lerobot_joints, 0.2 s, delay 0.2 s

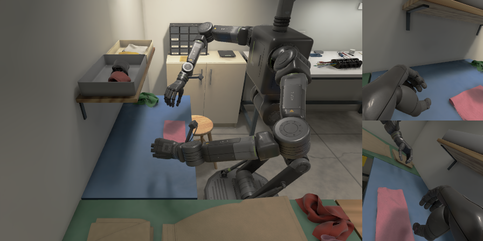R joints 88 44 -122 105 -28 -4 112, 457 -56 932, 17 35 -92, 50 77 39, 41, tips 15 19 124, 21 75 125, 4 75 125, -13 75 122, -28 77 109. L joints 37 67 -57 85 -34 28 146, 496 300 931, 6 -73 -68, -97 10 -20, 23, tips 15 -28 124, 21 -66 125, 4 -66 125, -13 -67 121, -28 -68 109. Torso joints 369. Base. Camera 431 1033 1538, -1 -84 -55, -100 1 0
{"right_j1.pos": 88.1, "right_j2.pos": 44.1, "right_j3.pos": -121.6, "right_j4.pos": 105.3, "right_j5.pos": -27.7, "right_j6.pos": -4.4, "right_j7.pos": 111.9, "right_grip.pos": 43, "right_thumb_x.pos": 14.8, "right_thumb_y.pos": 18.9, "right_thumb_z.pos": 124.0, "right_index_x.pos": 21.0, "right_index_y.pos": 75.1, "right_index_z.pos": 125.5, "right_middle_x.pos": 4.0, "right_middle_y.pos": 74.9, "right_middle_z.pos": 125.3, "right_ring_x.pos": -12.7, "right_ring_y.pos": 75.3, "right_ring_z.pos": 121.9, "right_little_x.pos": -27.8, "right_little_y.pos": 77.4, "right_little_z.pos": 109.4, "left_j1.pos": 36.6, "left_j2.pos": 66.8, "left_j3.pos": -57.5, "left_j4.pos": 84.7, "left_j5.pos": -34.4, "left_j6.pos": 28.4, "left_j7.pos": 145.8, "left_grip.pos": 24, "left_thumb_x.pos": 15.3, "left_thumb_y.pos": -28.0, "left_thumb_z.pos": 124.2, "left_index_x.pos": 20.6, "left_index_y.pos": -65.6, "left_index_z.pos": 124.9, "left_middle_x.pos": 3.8, "left_middle_y.pos": -65.7, "left_middle_z.pos": 125.3, "left_ring_x.pos": -12.9, "left_ring_y.pos": -66.5, "left_ring_z.pos": 121.4, "left_little_x.pos": -28.0, "left_little_y.pos": -68.4, "left_little_z.pos": 109.2, "t1.pos": 369.0, "forward.pos": 0.0, "left.pos": 0.0, "turn_left.pos": 0.0}

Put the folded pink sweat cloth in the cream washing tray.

{"right_j1.pos": 89.8, "right_j2.pos": 38.1, "right_j3.pos": -124.1, "right_j4.pos": 100.8, "right_j5.pos": -27.2, "right_j6.pos": 0.5, "right_j7.pos": 111.2, "right_grip.pos": 46, "right_thumb_x.pos": 14.8, "right_thumb_y.pos": 17.4, "right_thumb_z.pos": 124.0, "right_index_x.pos": 21.0, "right_index_y.pos": 76.1, "right_index_z.pos": 125.5, "right_middle_x.pos": 4.0, "right_middle_y.pos": 75.4, "right_middle_z.pos": 125.3, "right_ring_x.pos": -12.7, "right_ring_y.pos": 76.8, "right_ring_z.pos": 121.9, "right_little_x.pos": -27.8, "right_little_y.pos": 78.0, "right_little_z.pos": 109.4, "left_j1.pos": 36.5, "left_j2.pos": 66.9, "left_j3.pos": -57.5, "left_j4.pos": 84.8, "left_j5.pos": -34.4, "left_j6.pos": 28.3, "left_j7.pos": 145.8, "left_grip.pos": 24, "left_thumb_x.pos": 15.3, "left_thumb_y.pos": -27.9, "left_thumb_z.pos": 124.2, "left_index_x.pos": 20.6, "left_index_y.pos": -65.6, "left_index_z.pos": 124.9, "left_middle_x.pos": 3.8, "left_middle_y.pos": -65.8, "left_middle_z.pos": 125.3, "left_ring_x.pos": -12.9, "left_ring_y.pos": -65.7, "left_ring_z.pos": 121.4, "left_little_x.pos": -27.9, "left_little_y.pos": -68.5, "left_little_z.pos": 109.2, "t1.pos": 369.0, "forward.pos": 0.1, "left.pos": 0.0, "turn_left.pos": 0.0}
